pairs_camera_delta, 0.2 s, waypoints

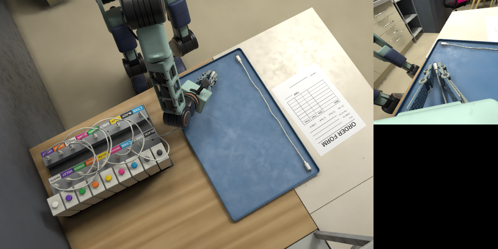R 87 -172 1209, 41 -53 74, 86 48 -14, 12. Base. Camera 1160, 0 -26 -96

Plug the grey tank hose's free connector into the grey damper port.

position x=-50 y=-4 z=-51 rotation rx=-11.6 ry=-4.5 rz=-5.8 grip=-12 | base forward=+0 left=+0 turn_left=+0.0
